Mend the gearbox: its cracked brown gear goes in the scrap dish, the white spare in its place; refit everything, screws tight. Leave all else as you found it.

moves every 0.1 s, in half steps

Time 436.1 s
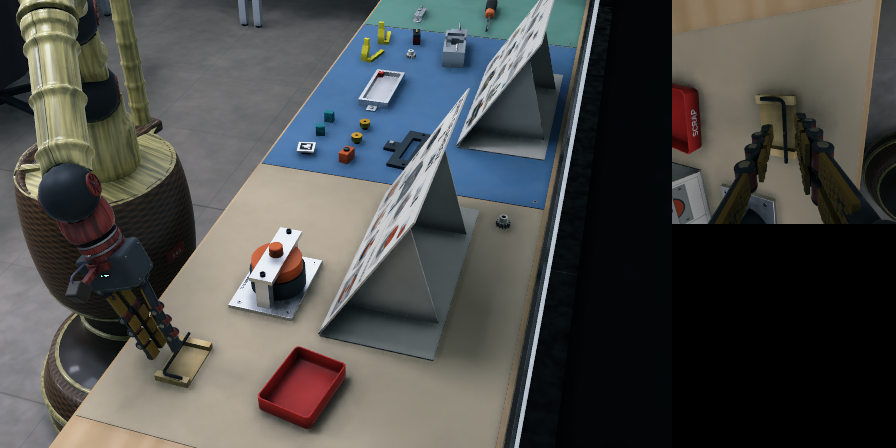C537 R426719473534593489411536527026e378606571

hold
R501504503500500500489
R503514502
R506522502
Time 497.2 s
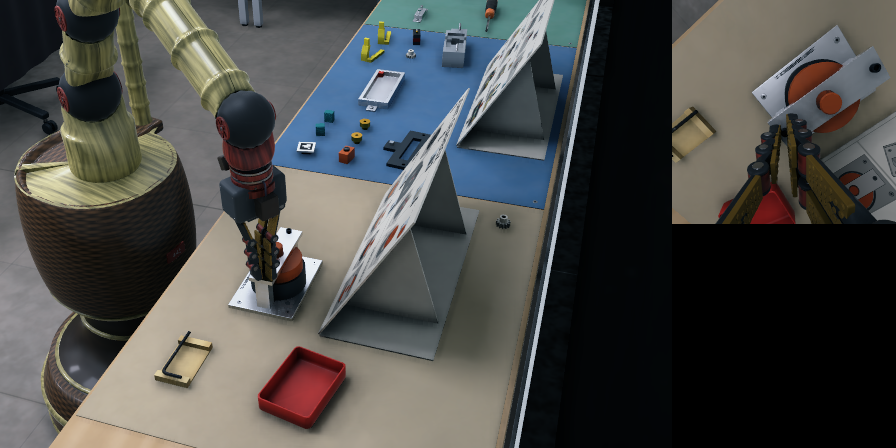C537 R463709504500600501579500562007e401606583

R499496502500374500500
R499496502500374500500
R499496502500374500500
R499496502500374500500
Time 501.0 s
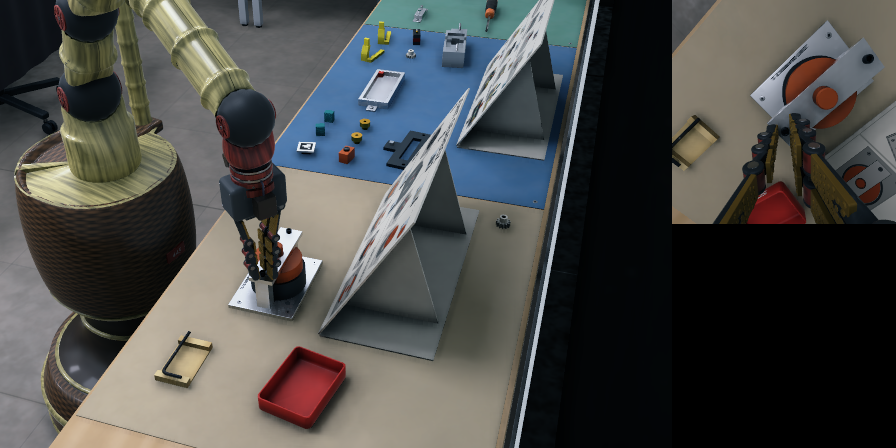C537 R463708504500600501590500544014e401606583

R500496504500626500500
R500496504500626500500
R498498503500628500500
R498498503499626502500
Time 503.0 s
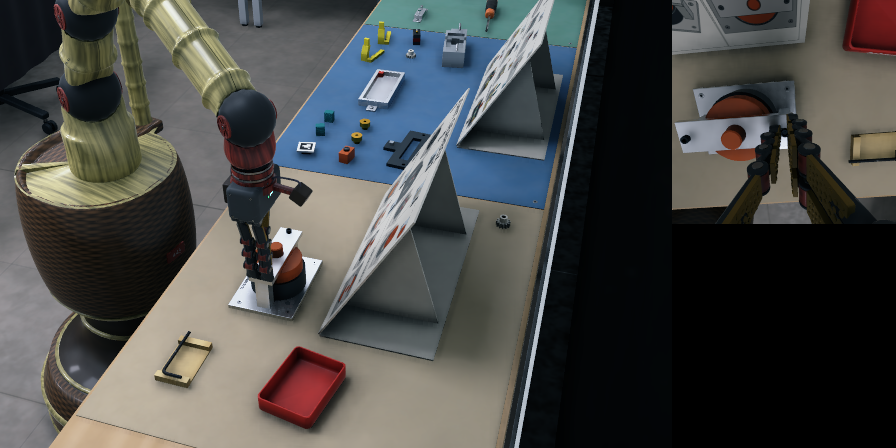C537 R463709505500600500477500403007e401606584

R496496502500374500500
R497496501500372500500
R497496501500372500500
R497496501498374499500
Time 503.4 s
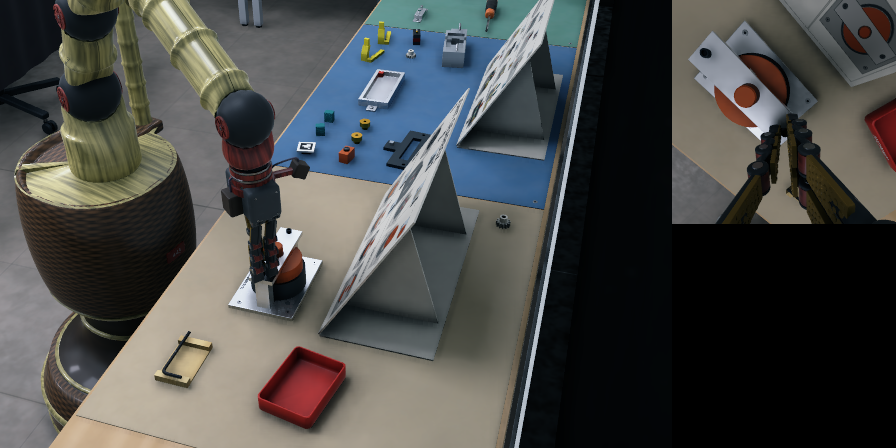C537 R463709505501600501562500422007e400606583

R497496501498374499500
R497496501500374500500
R497496501500374500500
R497496501500374500500
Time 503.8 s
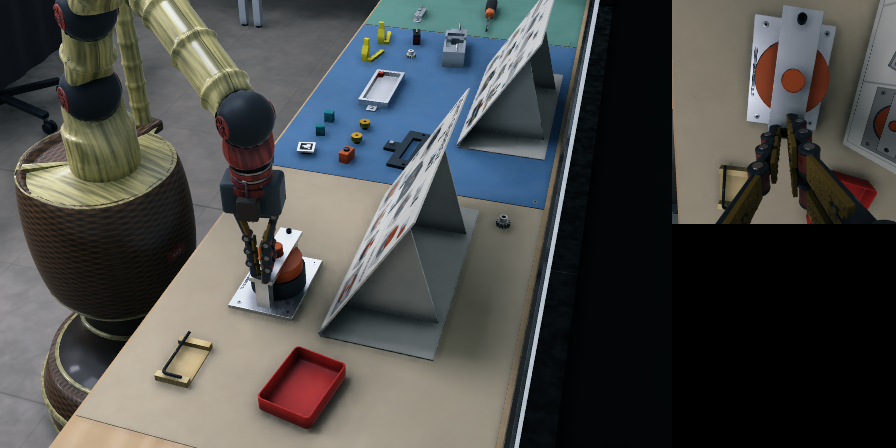C537 R463709504500600501600500499007e401606583

R499496502500374500500
R499496502500374500500
R499496502500374500500
R499496502500374500500
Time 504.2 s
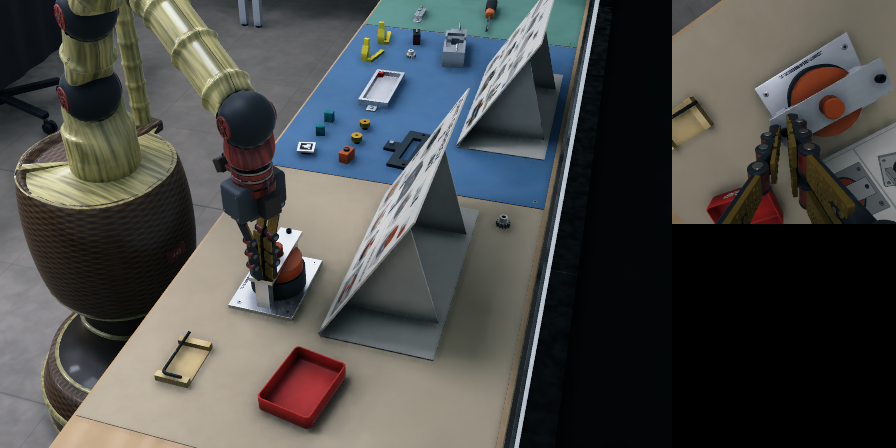C537 R463709504500600501563500578007e401607583

R499496502500374500500
R499496502500374500500
R499496502498374499500
R498496503499374497500
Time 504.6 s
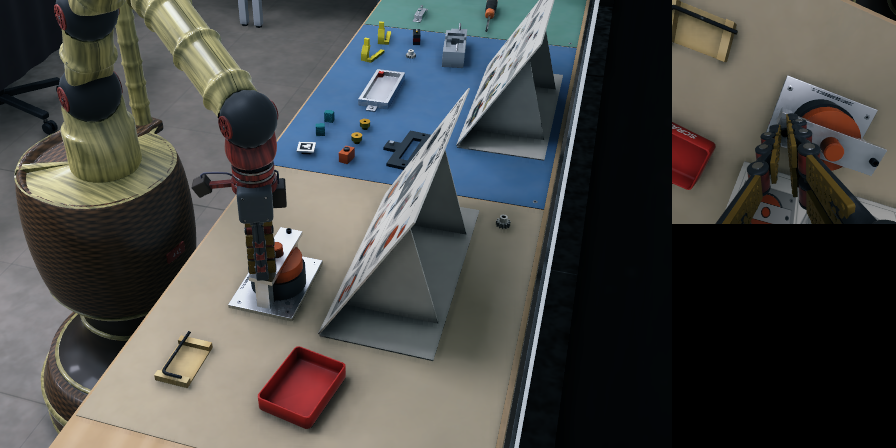C537 R463709504499600500479500598007e401607583

R498496503500372500500
R498496503500372500500
R498496503500374500500
R498496503500374500500
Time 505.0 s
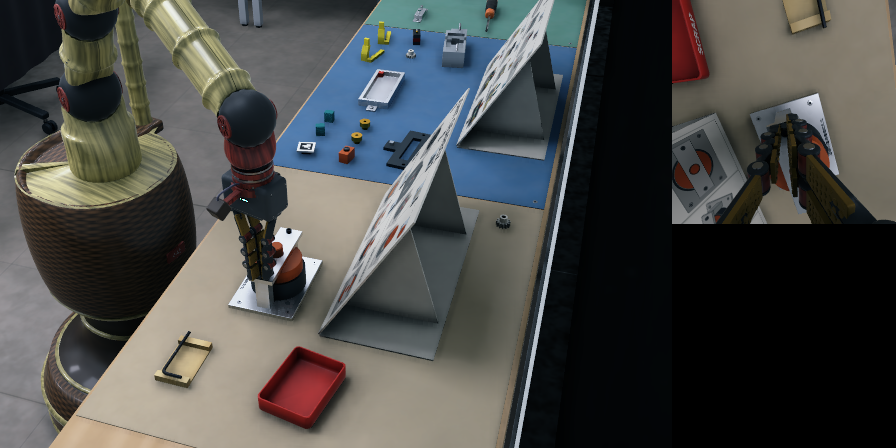C537 R463709504500600500410500544007e401607583

R498496503500374500500
R498496503498374499500
R498496503498400499500
R498496503500448500500
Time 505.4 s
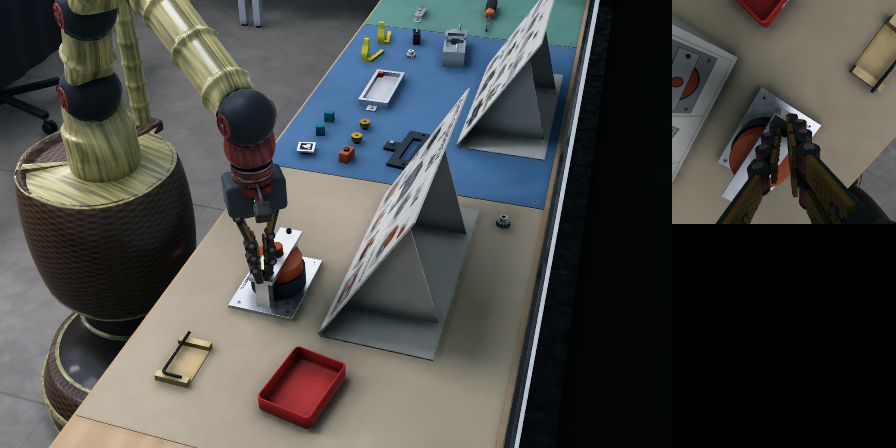C537 R463709504500600499407500463007e401606584

hold
hold
hold
R499496502500500500507
Re507494493
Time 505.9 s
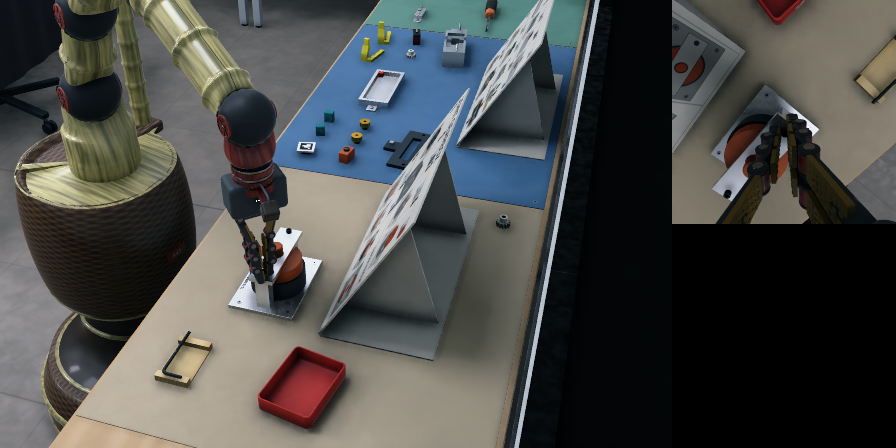C537 R463709504500600500410500457007e401606583

hold
hold
hold
hold
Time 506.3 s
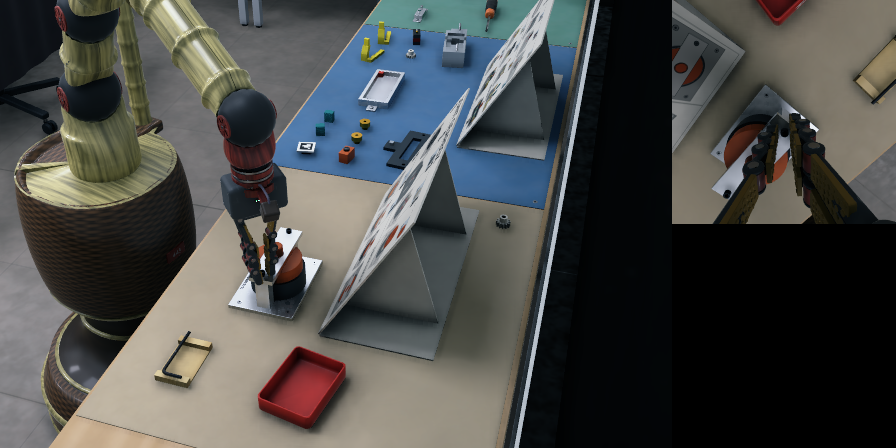C537 R463709504500600500410500457014e401606583

R499496502500526500500
R499494502499574502500
R499494502499612502500
R499494502499624502500
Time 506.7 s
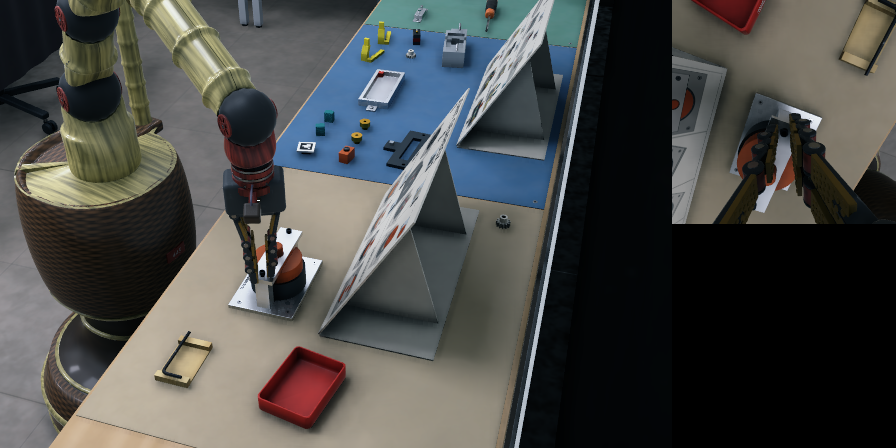C537 R463708504500600500401500489014e401606583

R499496502500626500500
R499496502500626500500
R499496502500626500500
R499496502499626502500
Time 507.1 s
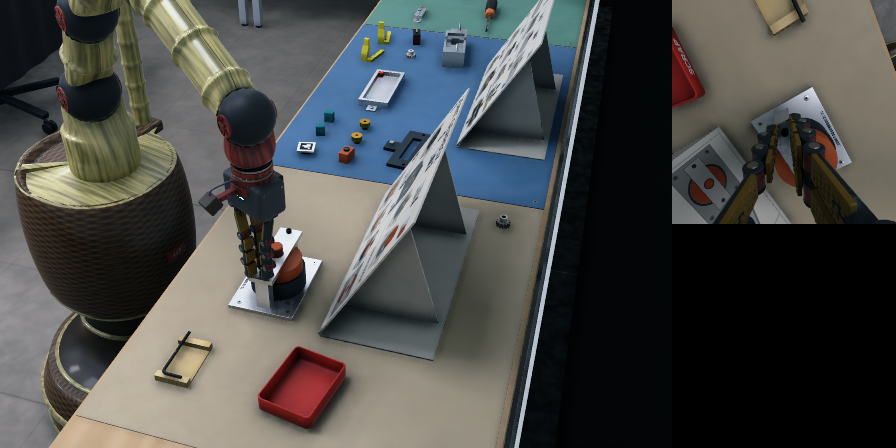C537 R463708504500600500437500578014e401606583

R498496503499628502500
R498496503499626502500
R498496503500626500500
R498496503500626500500
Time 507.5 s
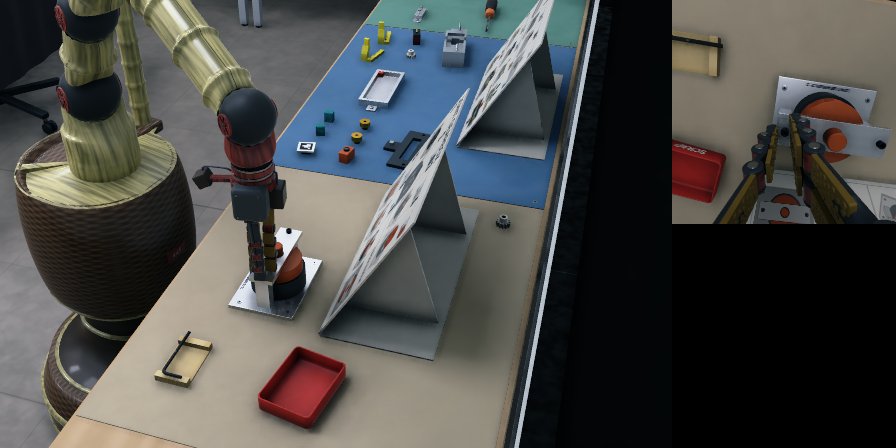C537 R463708504499600500522500598014e401606583

R498496503500626500500
R498496503500626500500
R498496503500626500500
R498496503500626500500
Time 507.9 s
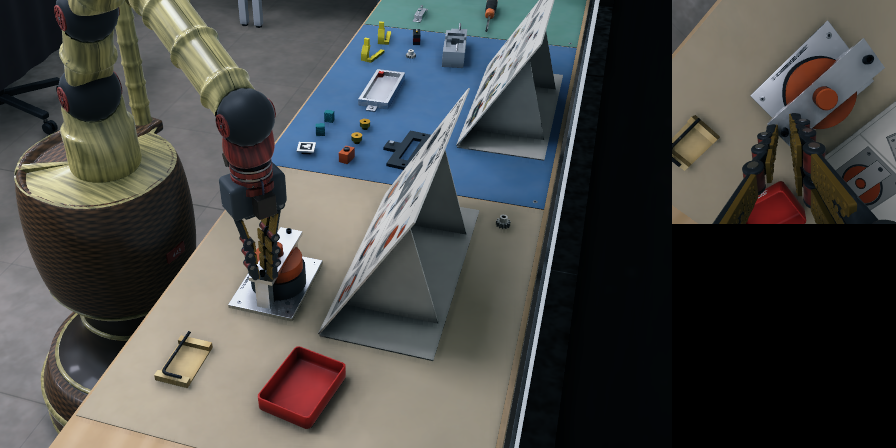C537 R463708504500600500584500553014e401606583

R499496502500626500500
R499496502500626500500
R501496503502626501500
R500496504502626501500
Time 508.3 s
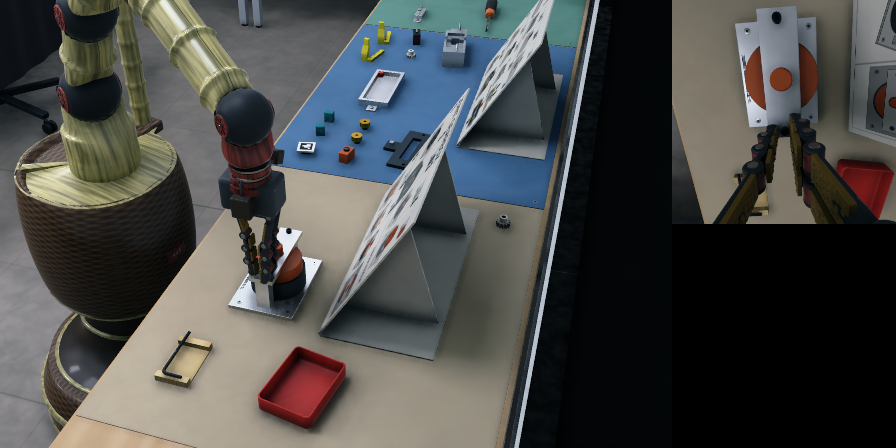C537 R463708504500600501590500457014e400606583

R500496504499626502500
R500496504499628502500
R501496503499628502500
R501500503500626500500
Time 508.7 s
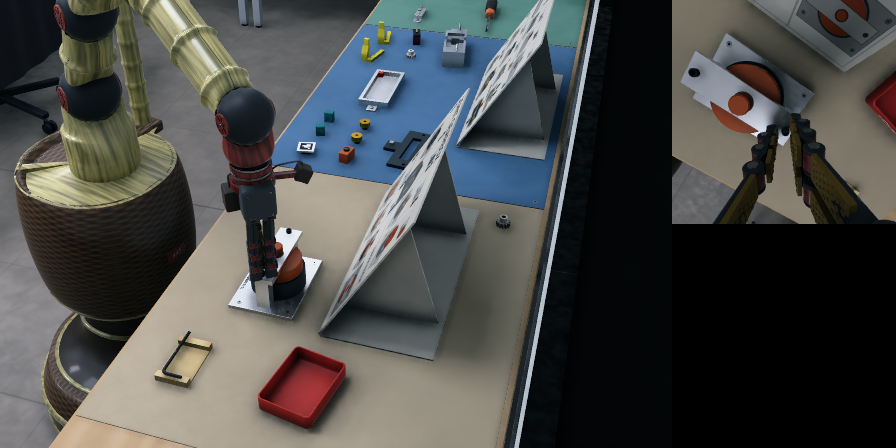C537 R463708505500600500533500406014e401606583

R501500503500626500500
R499498502500626500500
R500496500499600502494
R499498502499552502500
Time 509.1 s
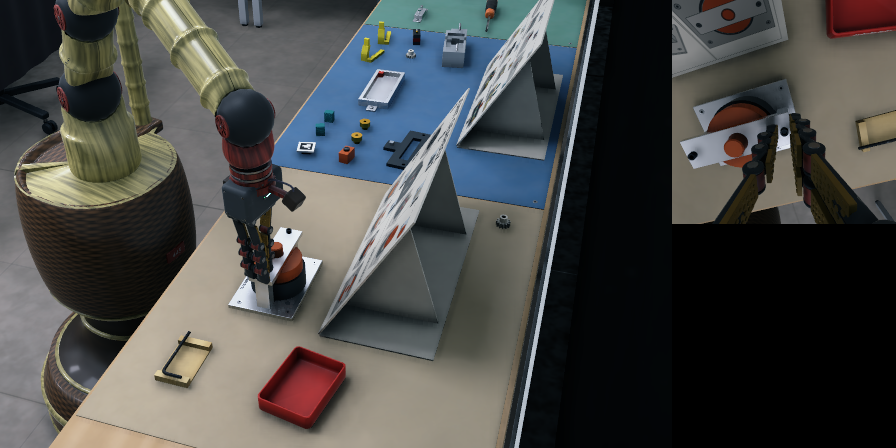C537 R463708504500600500443500418014e401606583

hold
hold
hold
R499496502498500499497
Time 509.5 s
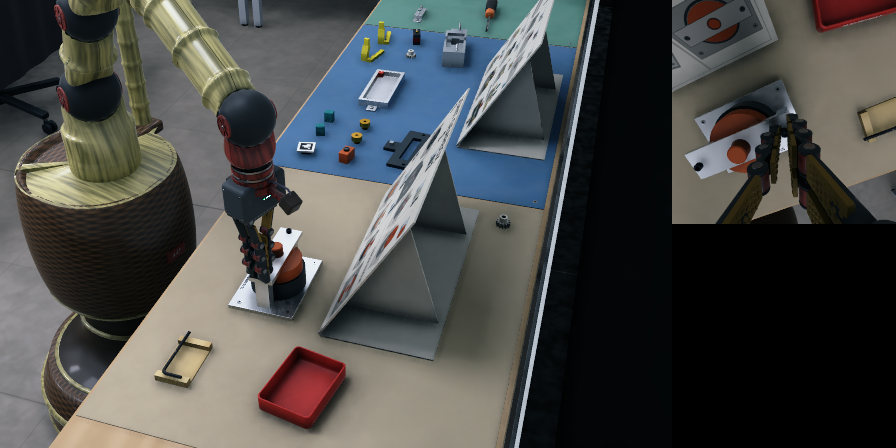C537 R463709505500600500437500422007e401606583

hold
hold
R499496502500472500500
R499496502500424500500
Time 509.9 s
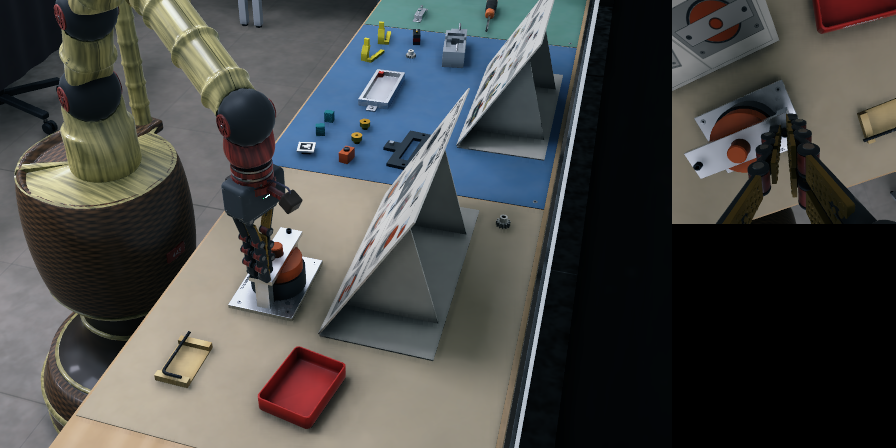C537 R463709505501600500442500418006e401606584

R496496502500388500500
R496496502500376500500
R496496502500374500500
R497498501500374500500
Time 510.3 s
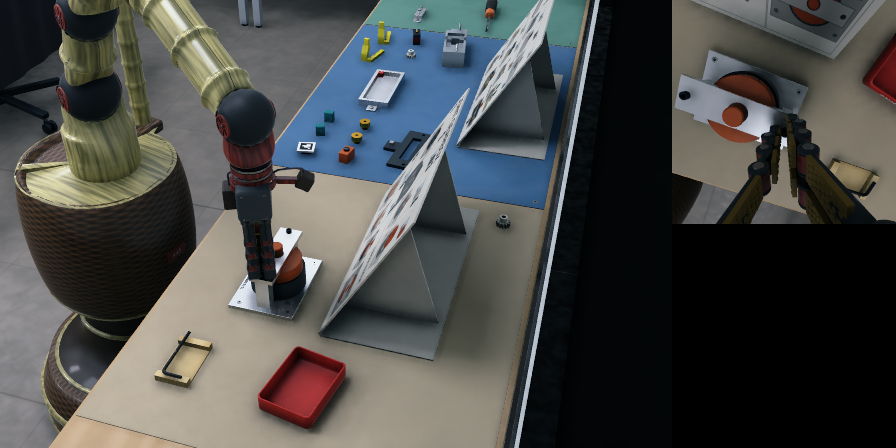C537 R463709505500600500522500402006e401606584

R497498501501374498500
R497498501501374498500
R497496501500374500500
R497496501498374499500
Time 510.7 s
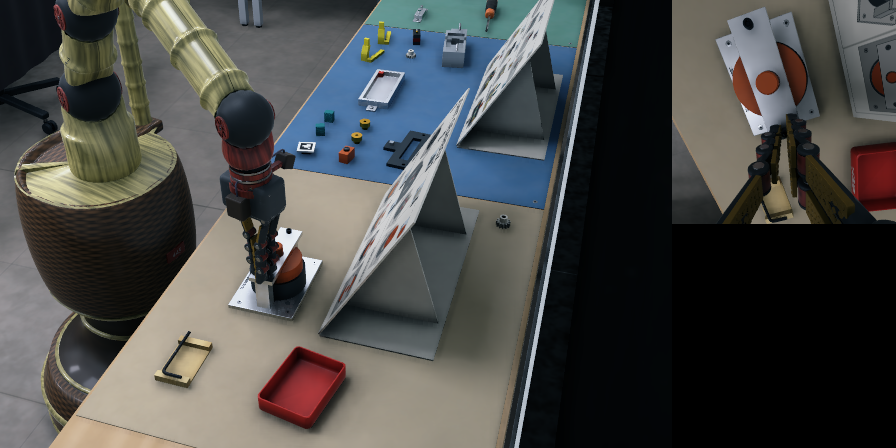C537 R463709504500600501590500456006e401606583

R499496502498374499500
R499496502500374500500
R499496502500374500500
R499498502500374500500
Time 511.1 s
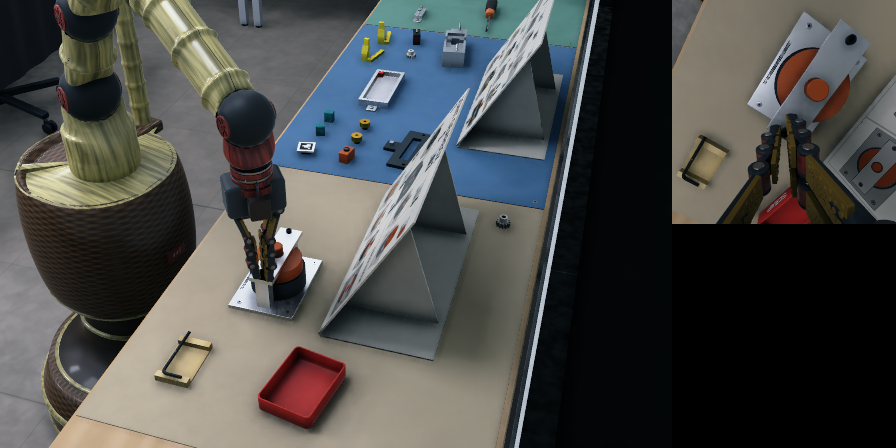C537 R463709504500600500591500542006e401606583

R499496502501374498500
R499496502500374500500
R499496502500374500500
R501496503500372500500
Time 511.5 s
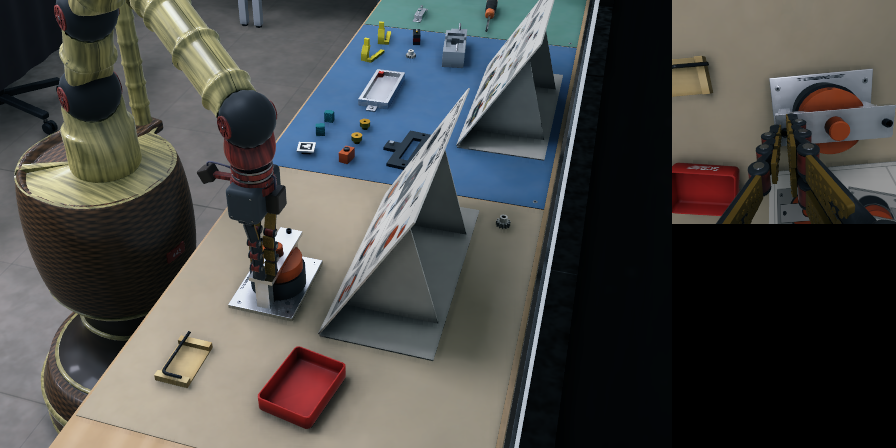C537 R463709504499600500534500594006e401607583

R499496502500374500500
R499498502498374499500
R498496503499374497500
R498496503500374500500
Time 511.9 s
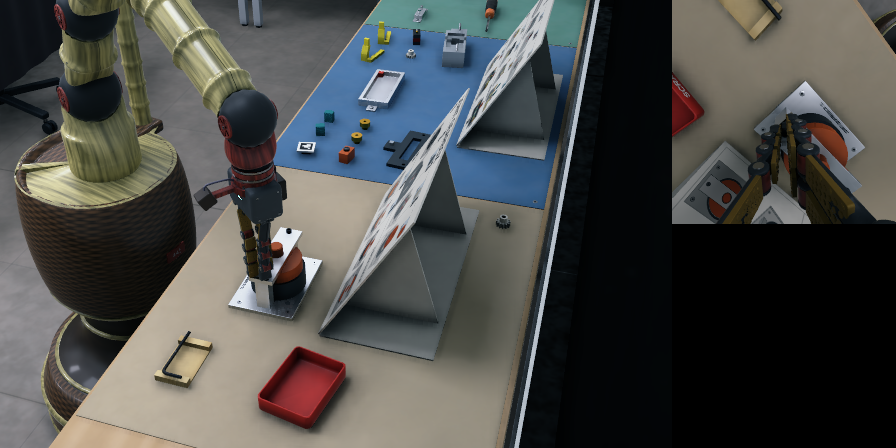C537 R463709504500600500438500579006e401606583

R498496503500374500500
R498498503500374500500
R498498503500374500500
R498498503500374500500
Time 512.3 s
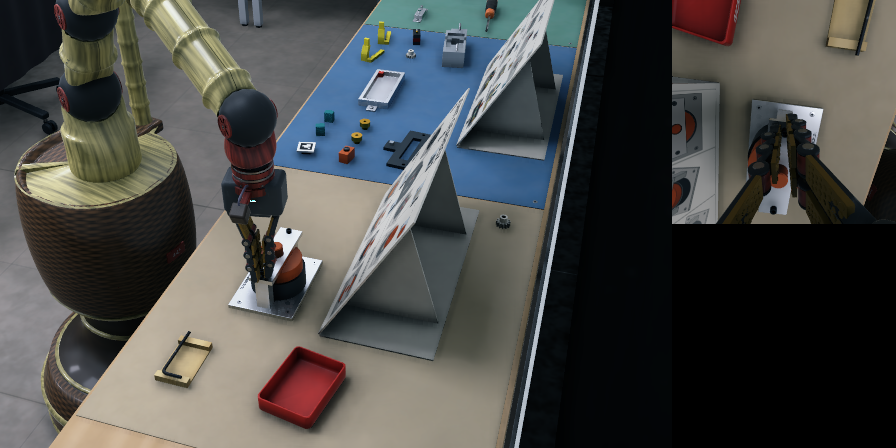C537 R463709504500600500400500501006e401606583

R498496503500400500500
R498496503500448500500
R497496501498484499500
Re507498490
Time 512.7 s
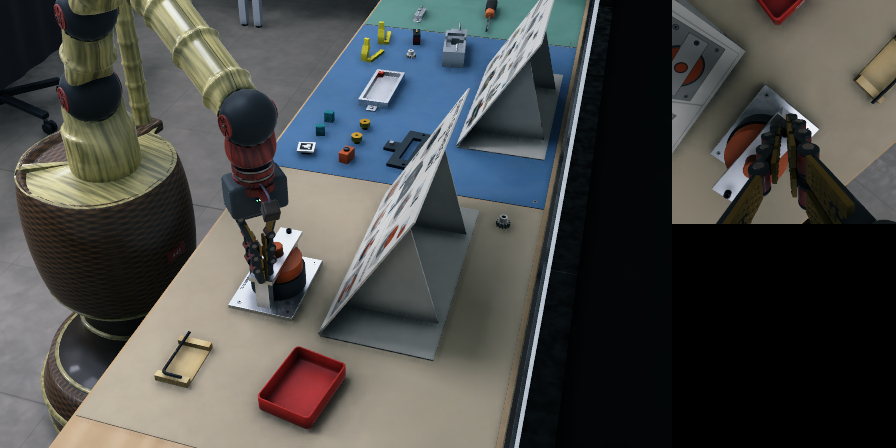C537 R463709504500600500410500457006e401606584

hold
hold
hold
R499496502500502500508
hold
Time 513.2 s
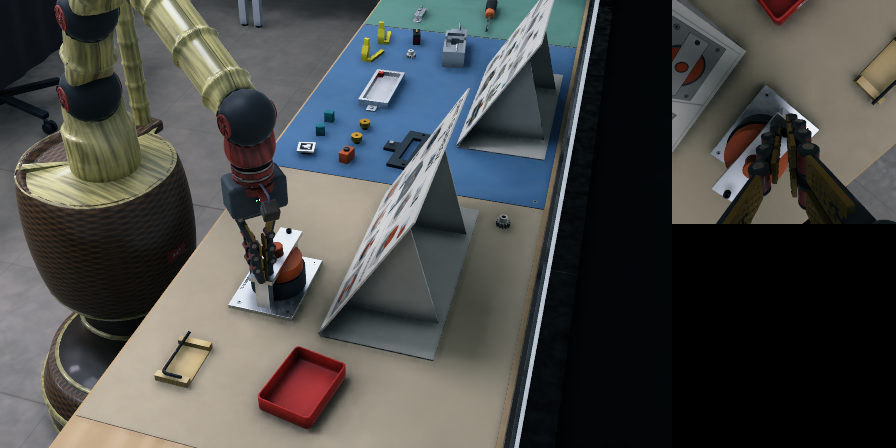C537 R463709504500600500410500457006e401606583

hold
hold
hold
hold
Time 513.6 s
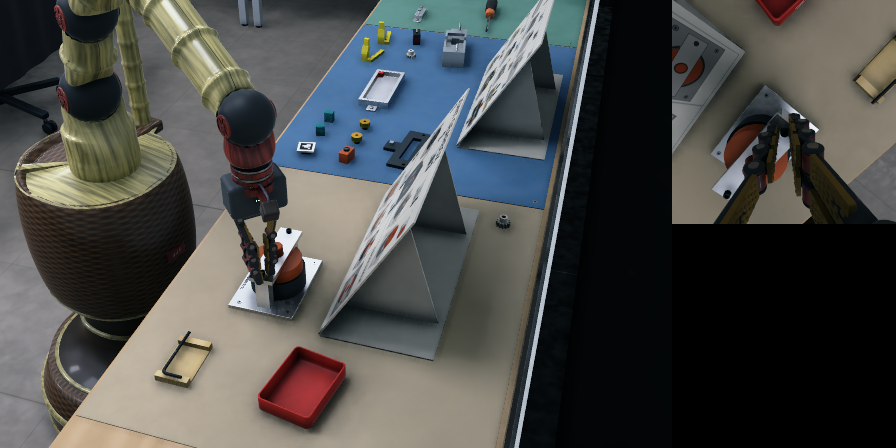C537 R463709504500600500410500457013e401606583

hold
hold
R498490503
R498480503
R498470503500508500500
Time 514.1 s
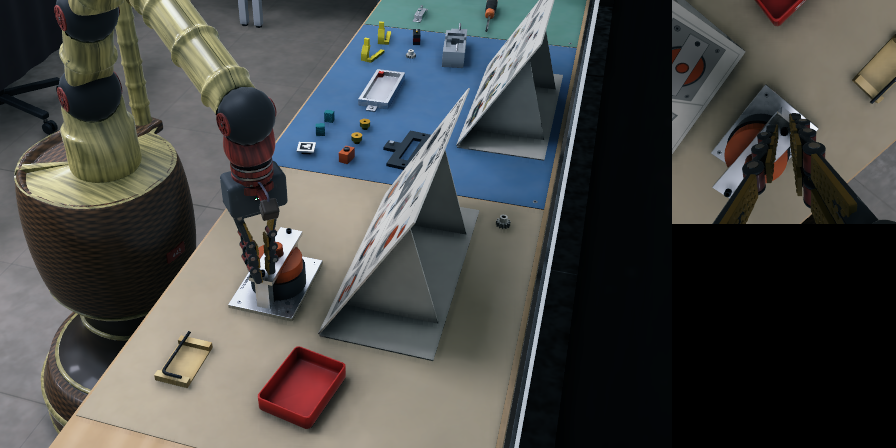C537 R463707504500600500410500457014e400605584

R501464506500522500500
R503468509500546500500
R505476515500576500500
R504486519499600502500
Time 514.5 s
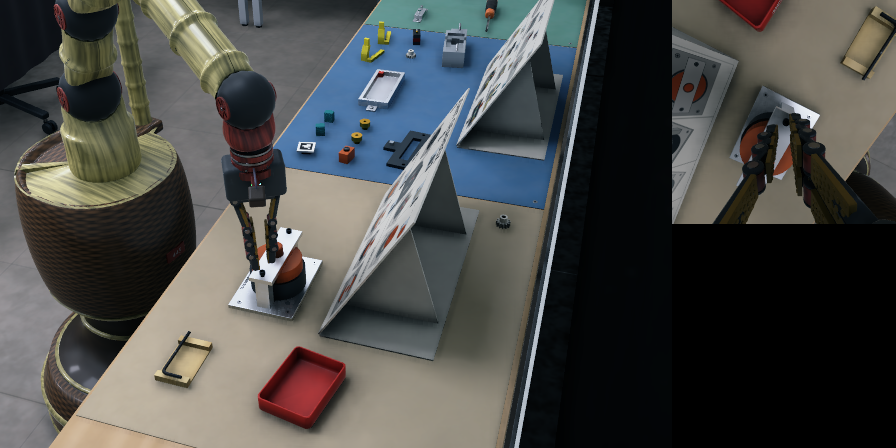C537 R464702506500600500401500488014e400604586

R503490521499608502500
R505494522500610500500
R505494522500612500500
R504496524502612501500
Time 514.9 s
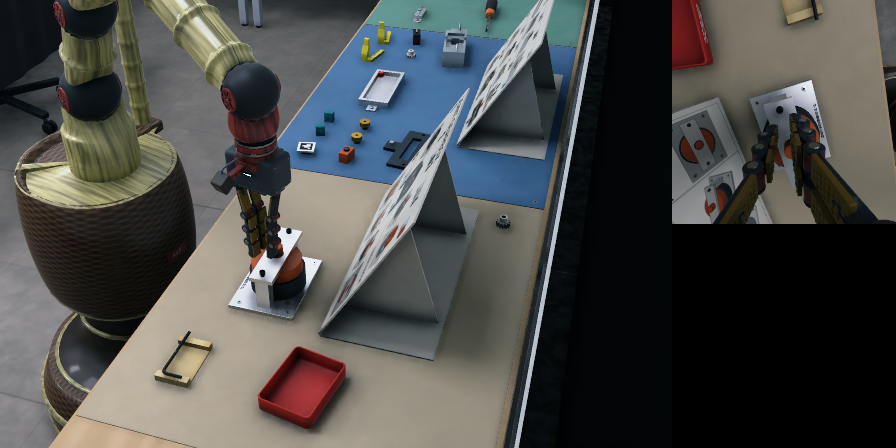C537 R465701510500600499421500561014e399602588

R505496525502612501500
R506498523500612500500
R506496523500612500500
R504496524500610500500
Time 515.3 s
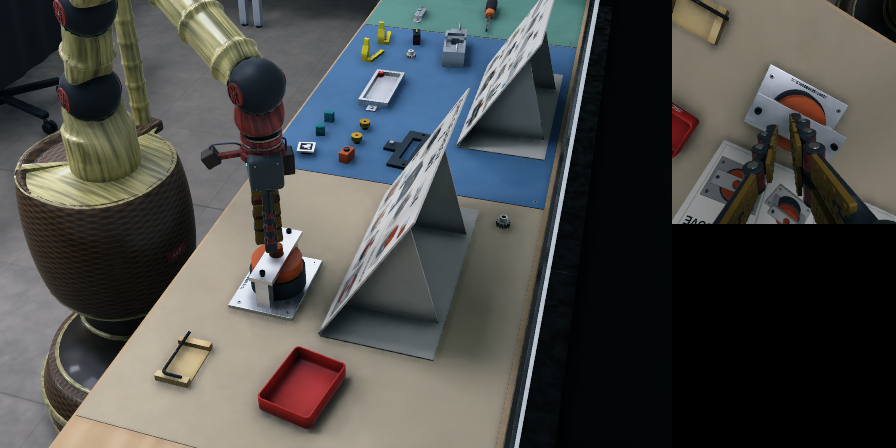C537 R466701514500600500478500598014e399601590

R504496524502610501500
R505498522502612501500
R505498522500612500500
R505496522499612502500
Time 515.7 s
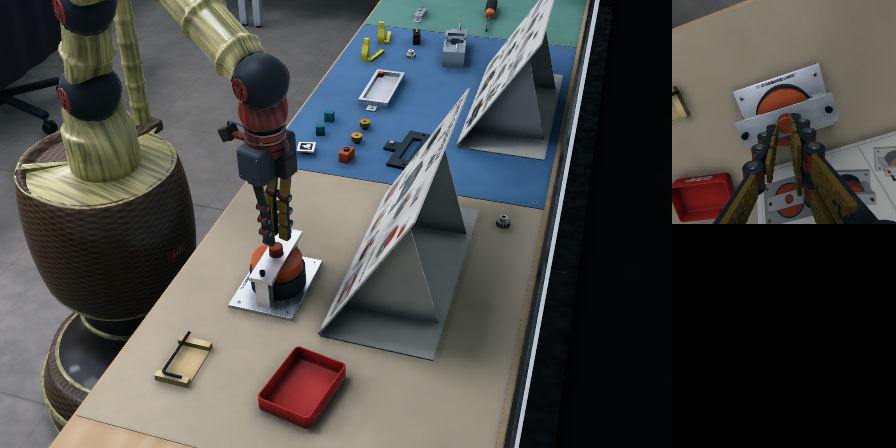C537 R467701519500600500562500578014e399600593

R505494522500610500500
R506496523500610500500
R504498524500612500500
R505498522500612500500
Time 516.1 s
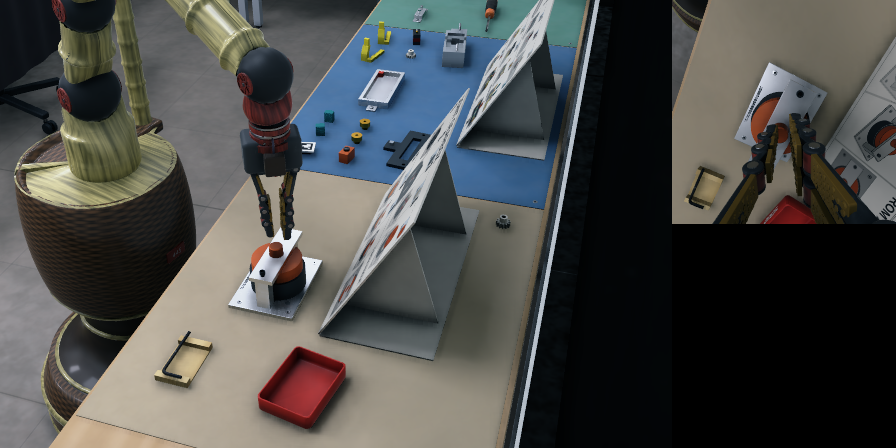C537 R469701523500600500599500511014e399599595

R505496522500612500500
R505496522500612500500
R504498524500612500500
R505498522500610500500
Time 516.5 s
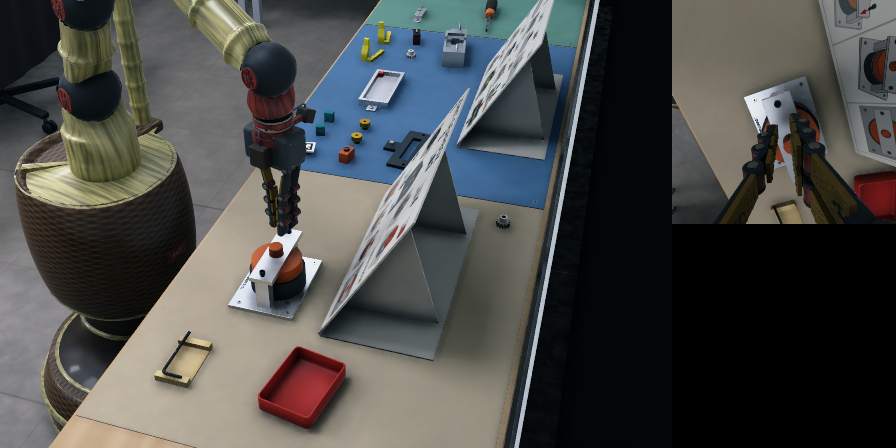C537 R470701527500600500577500437014e398598598

R505500522500610500500
R506500520500612500500
R504502519500612500500
R504502517500604500500
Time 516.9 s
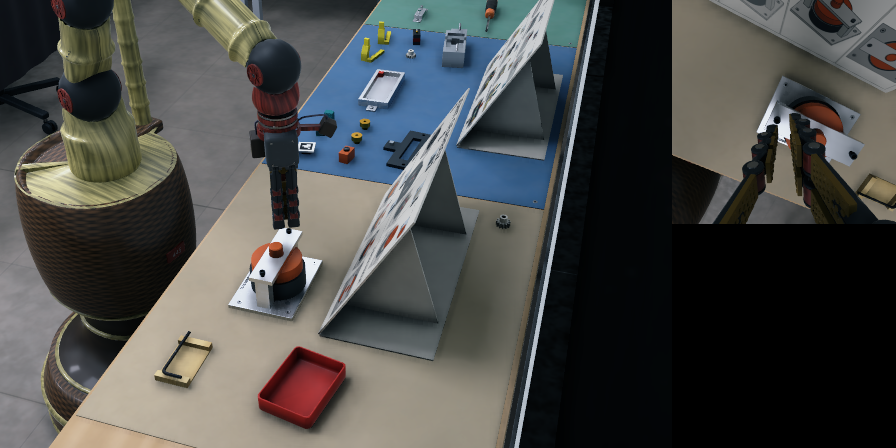C537 R471701531500600500519500402014e398598600

R502506516500590500500
R500506512500572500500
R500504507500552500500
R500500504500532500500
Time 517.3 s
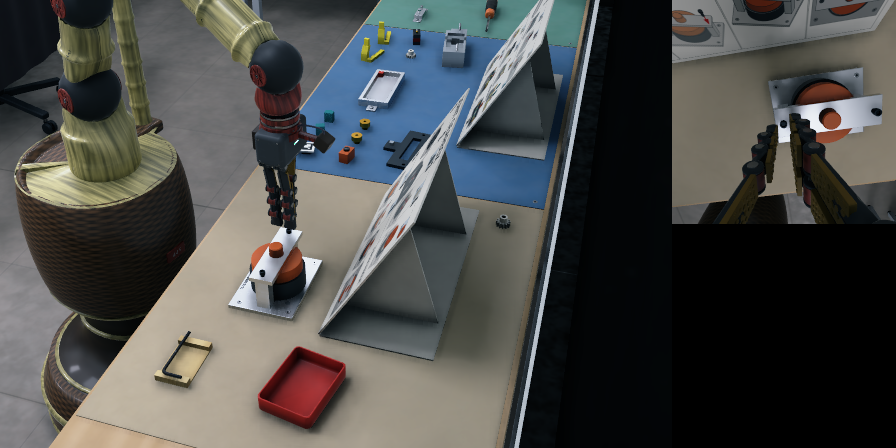C537 R472703534500600500457500410014e398598600

R499500502500514500500
hold
hold
R499496502
R499502502
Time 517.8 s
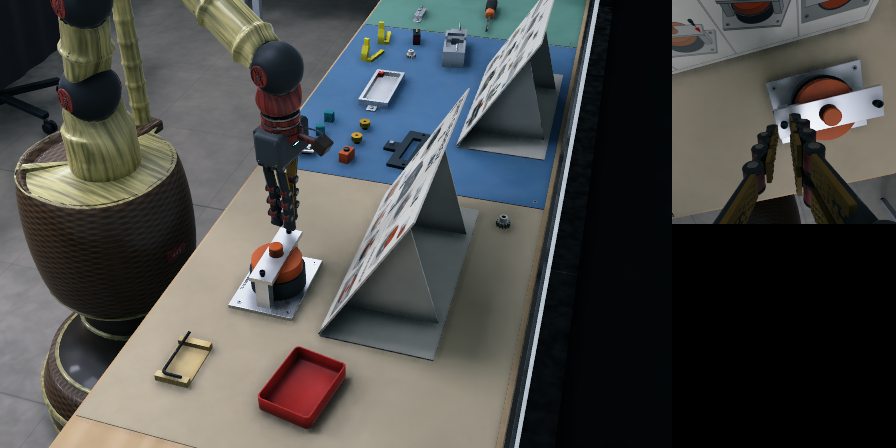C537 R472704534500600500452500412014e398598600

R500516500
R500524500
R500524500
R499514502501502498494
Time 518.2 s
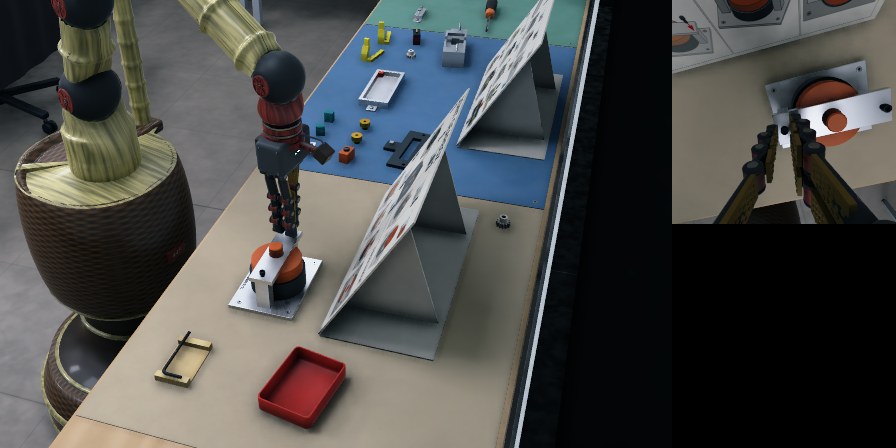C537 R472708534500600500452500412014e400599599

hold
hold
hold
hold
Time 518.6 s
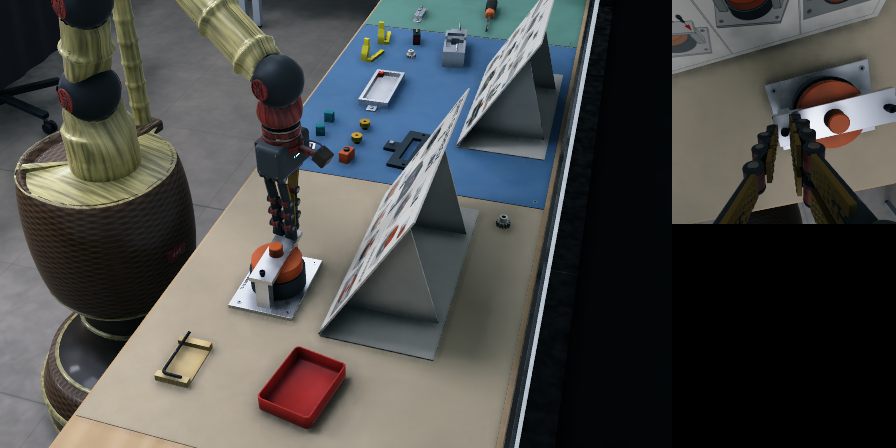C537 R472709534501600500451500413014e400599599

hold
R497496501500500500497
hold
R497496501500472500500
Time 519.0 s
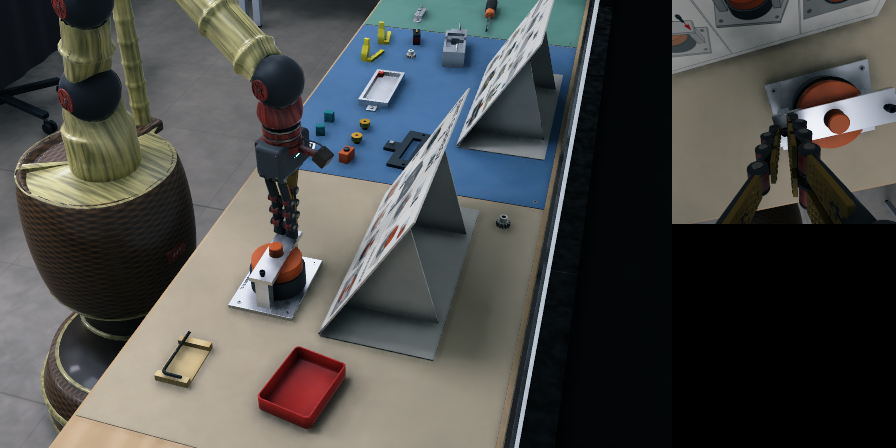C537 R472709534500600500451500413007e400599599

R497496501498424499500
R497496501498388499500
R497496501500376500500
R497496501500374500500
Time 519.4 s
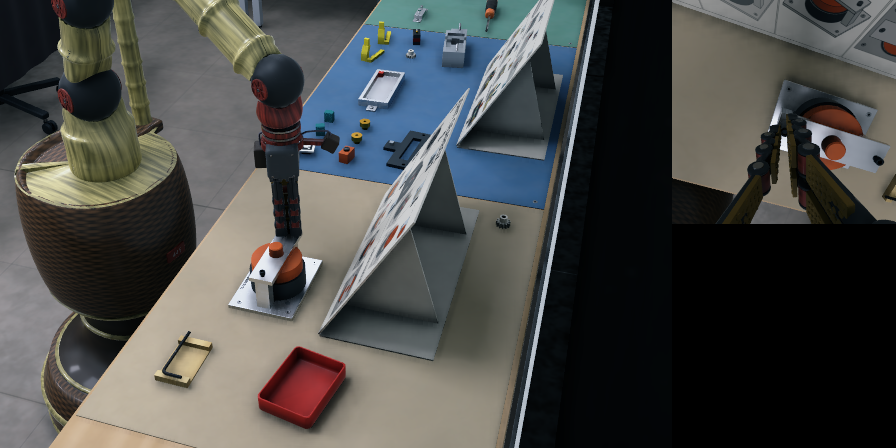C537 R472709534500600500516500401007e400599599

R497496501501374498500
R498496499501374498500
R498496499500374500500
R498496499500374500500
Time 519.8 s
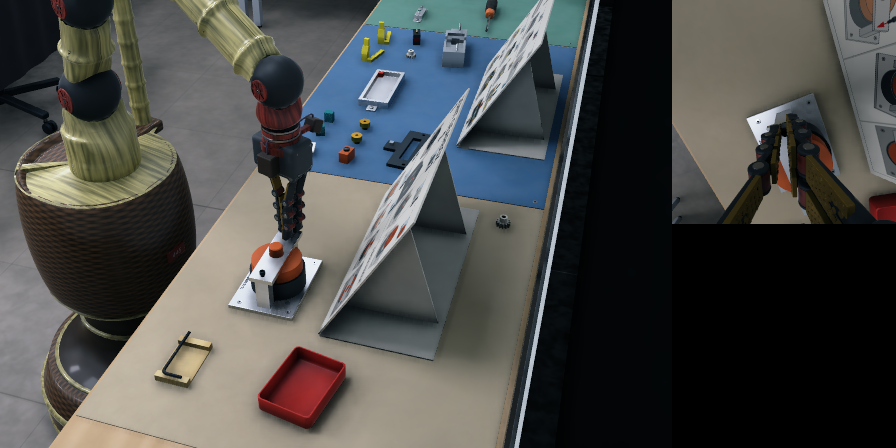C537 R472709534500600500587500451006e400599599

R498496499501374498500
R498496499501374498500
R498496499500374500500
R498496499498374499500
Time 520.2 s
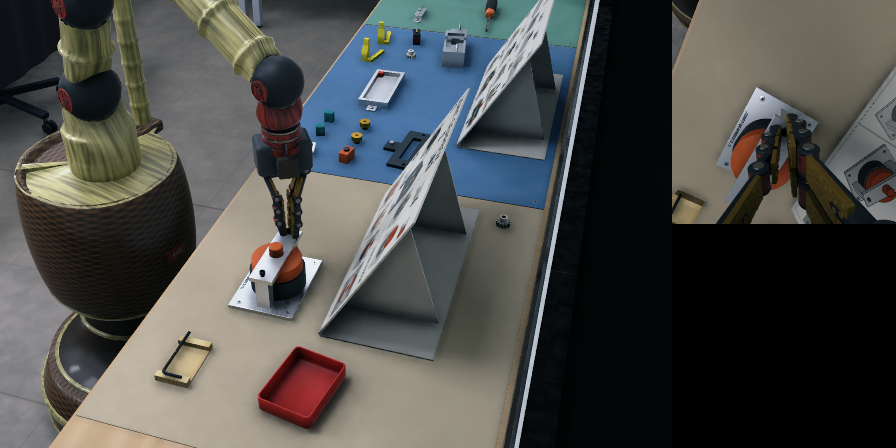C537 R472709533500600501593500537006e400600599

R500496500500372500500
R500496500501374498500
R500496500501374498500
R499496502499374497500
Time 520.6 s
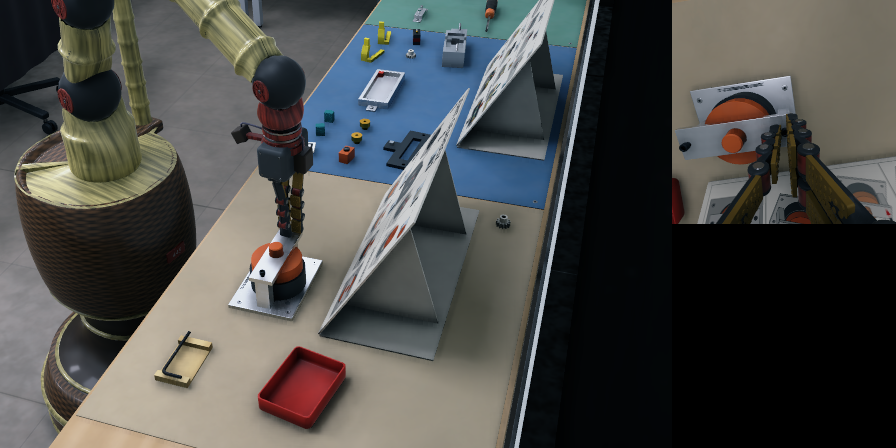C537 R472709533500600501529499596006e400600598

R499496502498374499500
R499496502498374499500
R499496502500374500500
R499496502500374500500
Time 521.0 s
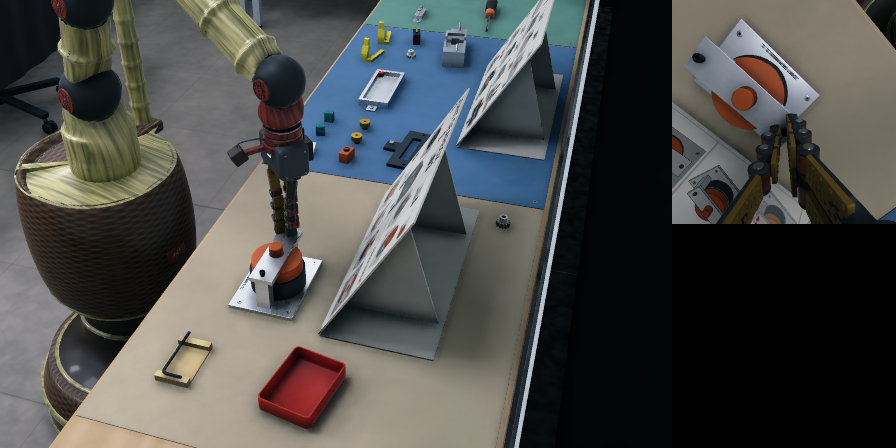C537 R472709533500600500443500582006e400600599

R499496502500374500500
R497496501501372498500
R497496501501372498500
R497496501499374497500
